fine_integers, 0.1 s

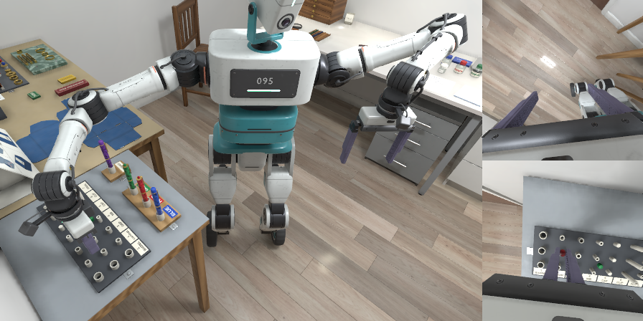R 497 -490 71, 1 0 -100, -72 -70 0, 15. L 328 295 242, 0 0 -100, 0 -100 0, 128. Base. Camera 919 -120 831, -70 6 -71, 4 100 4
49677,-49004,7107,-28917,12224,-121,1454,32760,29474,24160,31415,28,7,12800,0,0,0

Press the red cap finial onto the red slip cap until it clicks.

47023,-47393,11405,-28675,12811,-44,0,32743,29479,24163,31415,28,11,12800,-24,-7,0
